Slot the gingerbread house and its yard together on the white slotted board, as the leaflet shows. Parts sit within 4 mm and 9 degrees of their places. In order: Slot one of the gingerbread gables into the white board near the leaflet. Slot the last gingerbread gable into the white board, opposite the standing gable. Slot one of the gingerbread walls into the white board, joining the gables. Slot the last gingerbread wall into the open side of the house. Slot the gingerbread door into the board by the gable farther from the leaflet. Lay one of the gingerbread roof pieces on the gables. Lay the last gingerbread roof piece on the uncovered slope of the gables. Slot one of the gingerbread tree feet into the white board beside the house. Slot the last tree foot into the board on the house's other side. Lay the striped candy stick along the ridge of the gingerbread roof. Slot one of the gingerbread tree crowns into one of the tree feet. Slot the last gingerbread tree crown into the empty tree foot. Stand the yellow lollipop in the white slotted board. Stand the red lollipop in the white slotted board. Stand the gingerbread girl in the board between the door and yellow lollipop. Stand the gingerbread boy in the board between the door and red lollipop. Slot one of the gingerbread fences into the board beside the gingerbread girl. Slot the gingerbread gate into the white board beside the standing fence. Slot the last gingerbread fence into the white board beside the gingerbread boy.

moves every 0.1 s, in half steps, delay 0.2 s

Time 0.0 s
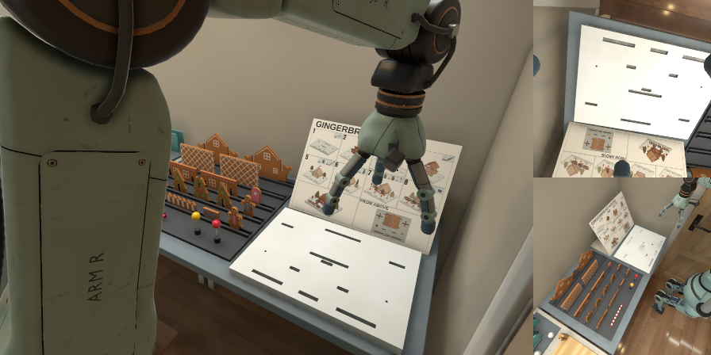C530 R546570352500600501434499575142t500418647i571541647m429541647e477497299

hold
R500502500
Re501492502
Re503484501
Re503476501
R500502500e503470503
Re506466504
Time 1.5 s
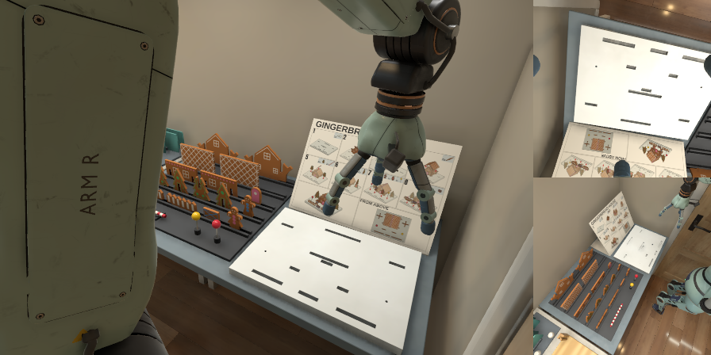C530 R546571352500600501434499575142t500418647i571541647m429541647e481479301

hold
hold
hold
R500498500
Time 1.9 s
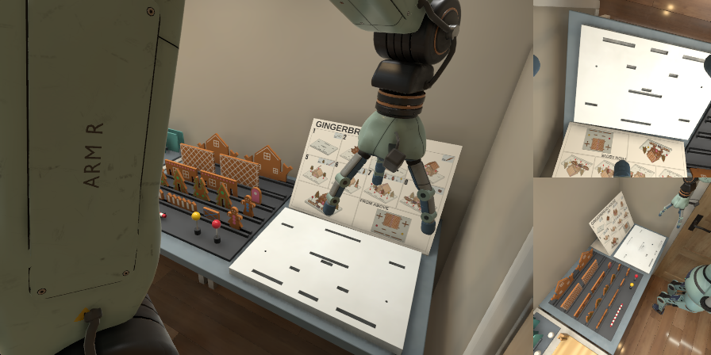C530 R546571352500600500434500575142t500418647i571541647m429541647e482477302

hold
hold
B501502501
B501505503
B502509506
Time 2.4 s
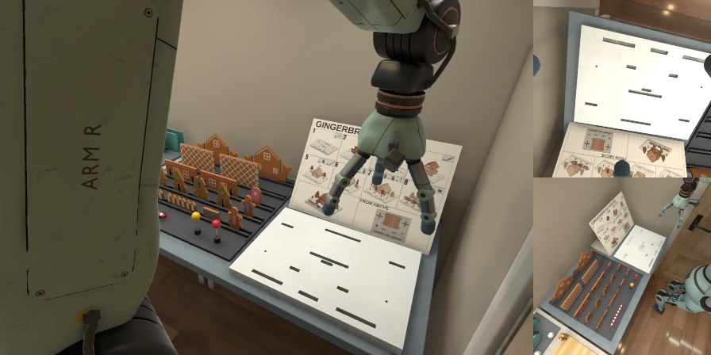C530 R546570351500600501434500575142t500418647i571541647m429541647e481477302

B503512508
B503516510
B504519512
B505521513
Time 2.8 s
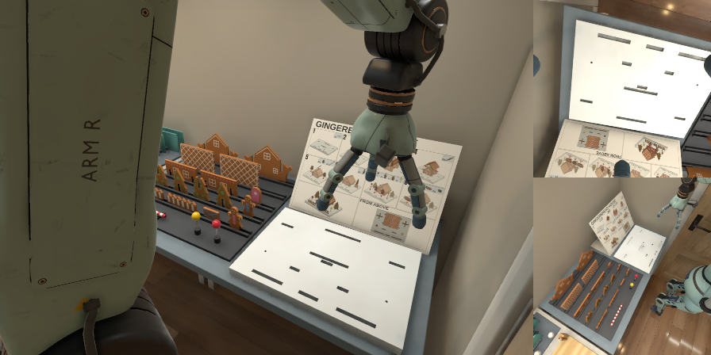C530 R543570357500600501432499574142t500418647i571541647m429541647e479477307

B505524515
B505527517
B506529519
B507531520
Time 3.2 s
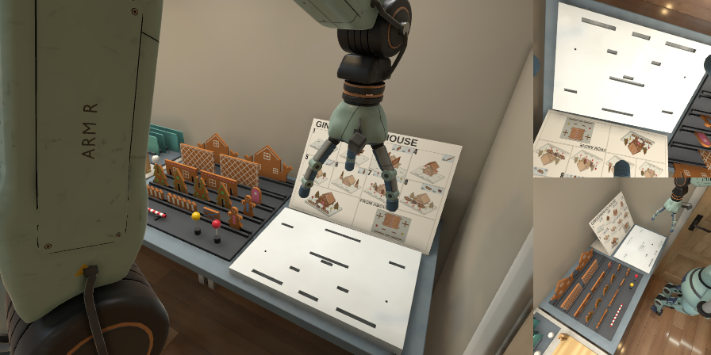C530 R535570368500600501429499571142t500418647i571541647m429541647e473477316

B507533521
B507535522
B508536523
B508538524
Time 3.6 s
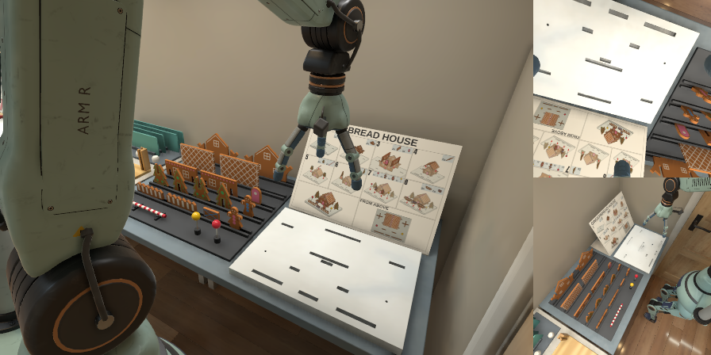C530 R523570385500600500425500566142t500418647i571541647m429541647e464477329

B508538524
B508539525
B508539525
B508540525
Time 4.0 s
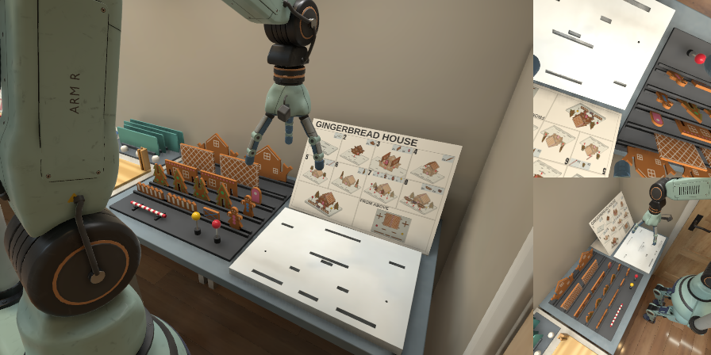C530 R508570403500600500420500561142t500418647i571541647m429541647e452477343

B508540526
B508539525
B508539524
B508538524
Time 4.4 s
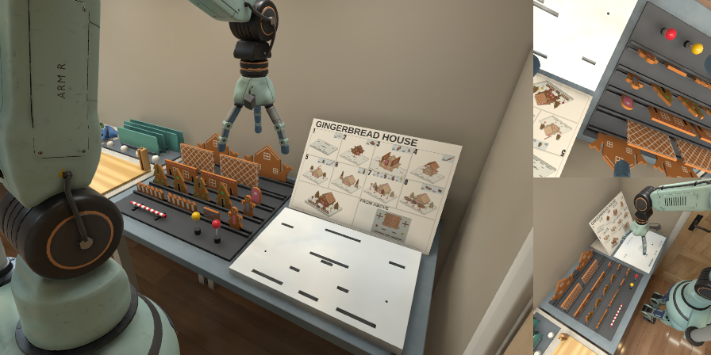C530 R490570421500600500416500554142t500418647i571541647m429541647e440477357

B507536523
B507534522
B507532521
B507530519
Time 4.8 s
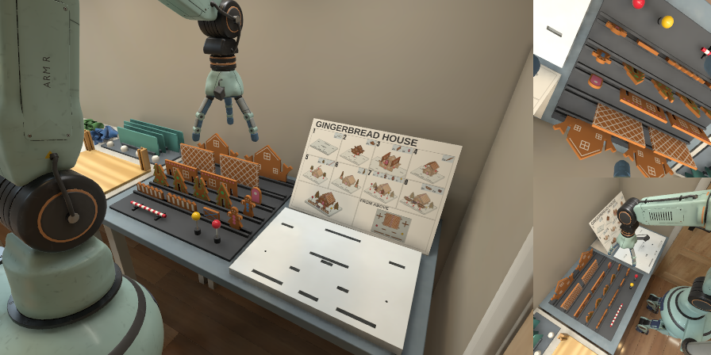C530 R472570436500600500412500548142t500418647i571541647m429541647e427477369

B506528517
B505525516
B505523515
B504520513
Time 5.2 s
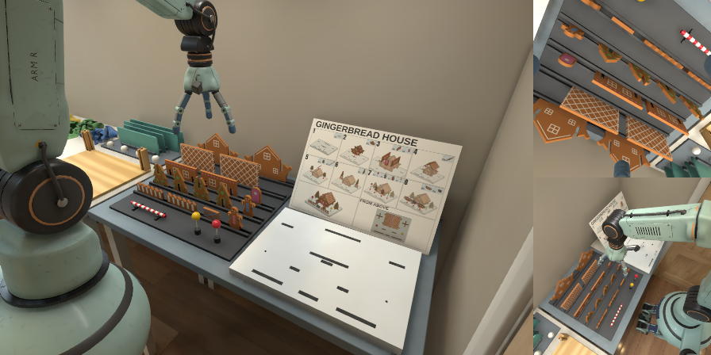C530 R458570448500600500410500543142t500418647i571541647m429541647e416477377

B504517511
B503514509
B502511507
B502507505
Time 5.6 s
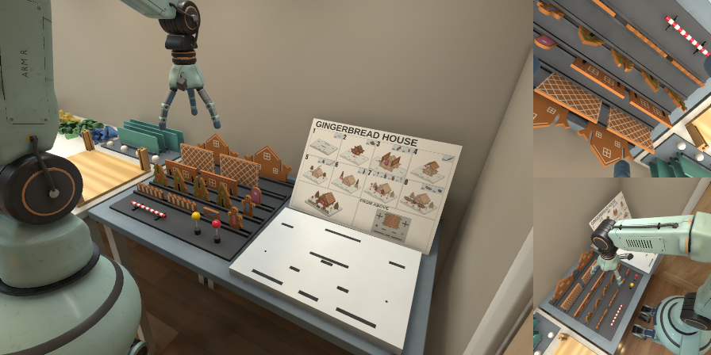C530 R448570454500600500408500540142t500418647i571541647m429541647e410477382

B501504502
hold
hold
hold
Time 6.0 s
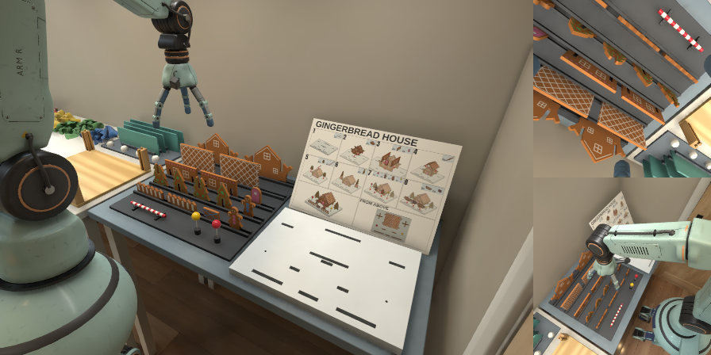C530 R444570457500600500408500539142t500418647i571541647m429541647e408477384

hold
hold
R506508517500508500500t500511500i491495500m509495500
R515516535500518500500t500512500i490494500m510494500
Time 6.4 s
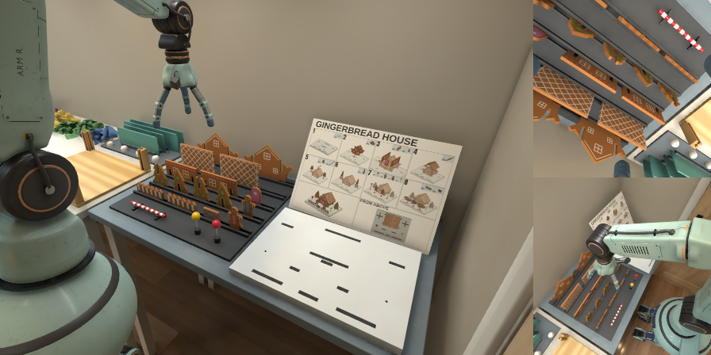C530 R444570456500600500408500539142t500418647i571541647m429541647e408477384

R521524552500526500500t500511500i490495500m510495500
R521526558500532500500t500507499i491495499m509495499
R519526559500536500500t500506500i491495500m509495500
R516524556502538499500t500505500i491494500m509494500
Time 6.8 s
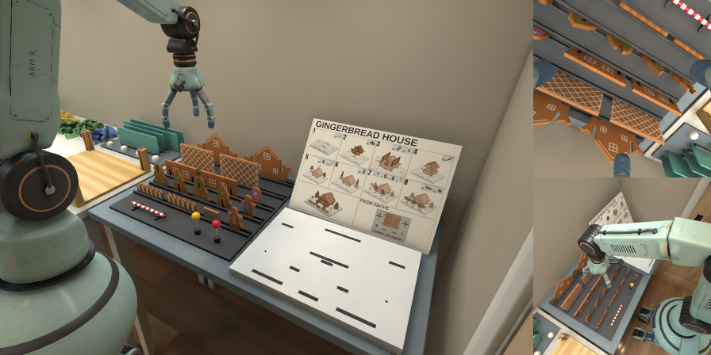C530 R448575466499600500416500555121t500431647i559534647m441534647e413481394

R513522553502538499500t500506500i490494500m510494500
R510520552502538499500t500507500i490494500m510494500
R510520550502536499500t500508500i490494500m510494500
R510520550500538500500t500508500i490494500m510494500
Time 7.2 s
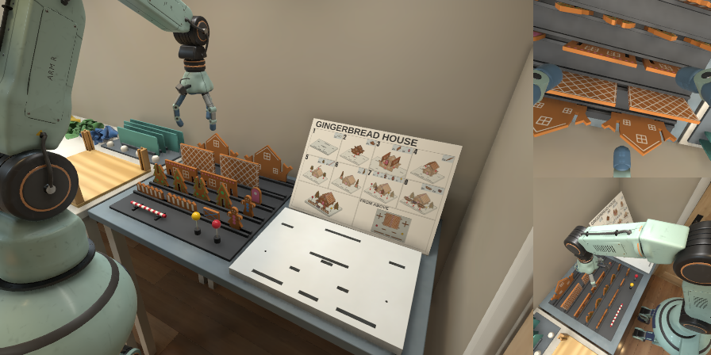C530 R451580478500600500435500576098t500439647i547527647m453527647e417486404

R507520549500538500500t500508500i490494500m510494500
R507520549502538499500t500508500i490494500m510494500
R506518547502538499500t500508500i489494500m511494500
R505518547502536499500t500511500i489494500m511494500
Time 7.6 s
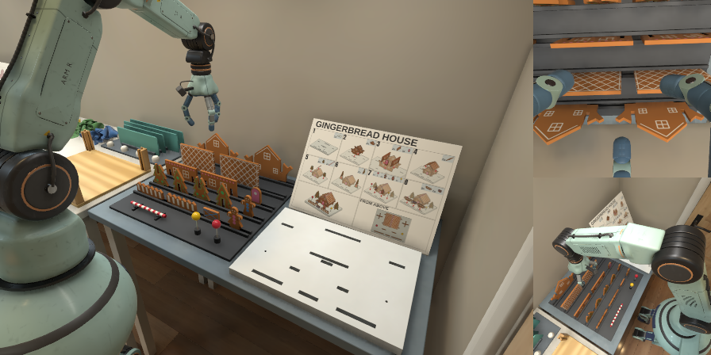C530 R453584489500600500460500591074t500449647i536521647m464521647e420492414

R505518547502536499500t500512500i495497500m505497500
R505518547500538500500t500512500i496498500m504498500
R503518548500538500500t500512500
R503520550502538499500t500503499i493496498m507496498
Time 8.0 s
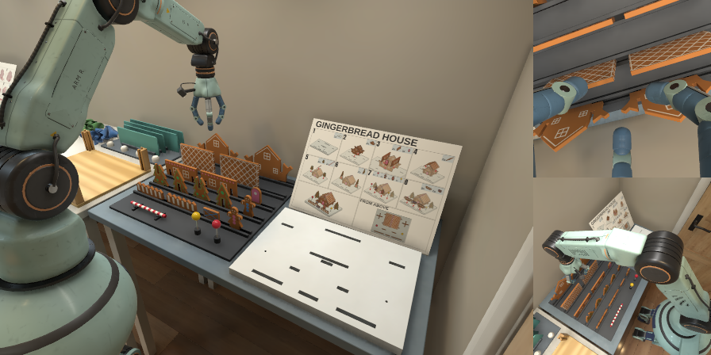C530 R454588499500600500486500599051t500462647i527516647m473516647e423499422

R503520550502536499500t500504500i499499500m501499500
R504520552500536500500t500505499i494497498m506497498
R504522556500538500500t500511497i490494496m510494496
R502526559502538499500t500502500i502501500m498501500
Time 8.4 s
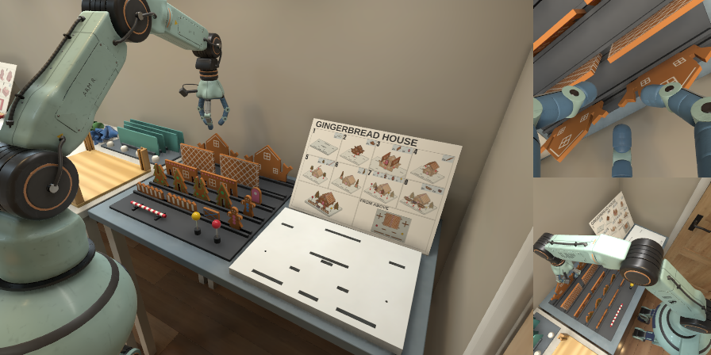C530 R455592510500600500514500599041t500469646i524513646m477513646e425509431

R503526561502536499500t500498501
R504526563502536499500
R504524556502530499500
R501520542502520499500
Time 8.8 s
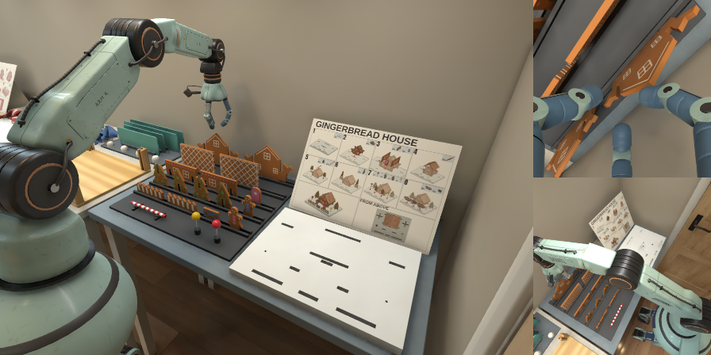C530 R455598524500600500544500590041t500471647i524514646m476514646e427526441

R500512523500510500500
hold
hold
hold
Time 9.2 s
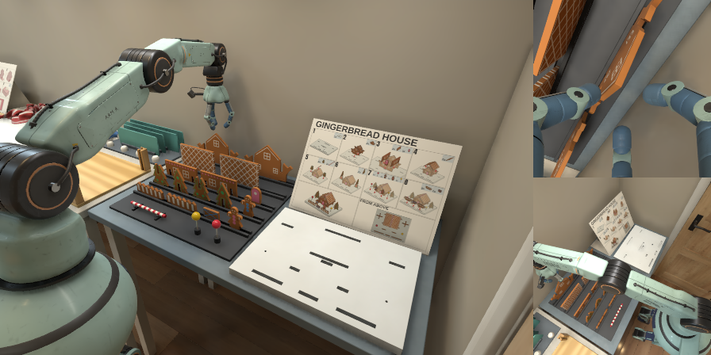C530 R455600529500600500550501587042t500471647i525514646m475514646e428538447

R494518500t500506500i496498501m504498501
R489534500t500512500i491495501m509495501
R492542501t500512500i490494500m510494500
R497546499t500512500i489494500m511494500
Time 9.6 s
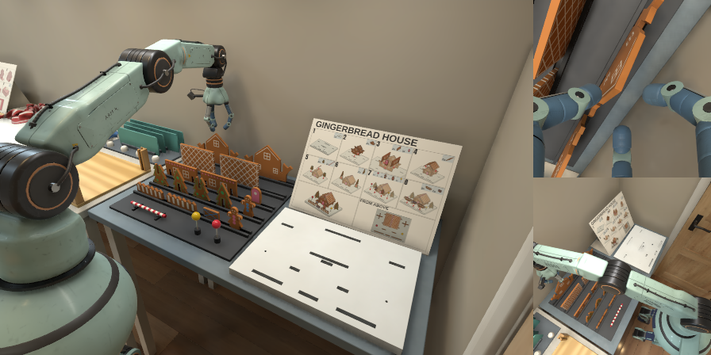C530 R454604529500600500550501587035t500476647i523513647m477513647e427537446

R500548500t500502499i496498498m504498498
R500540500t500507497i490495496m510495496
R500524500t500501499i498499499m502499499
Rt500508498i492495497m508495497
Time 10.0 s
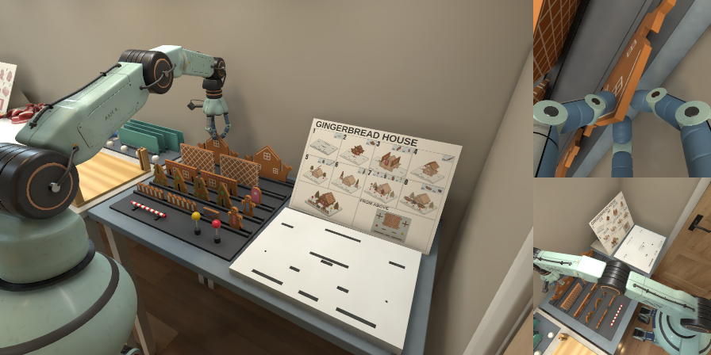C530 R454613529500600500550501587014t500485646i513508645m487508645e427538447

Rt500512495i488491493m513491493
Rt500516492i483489489m517489489
Ri486489490m514489490
Rt500516491m511489491
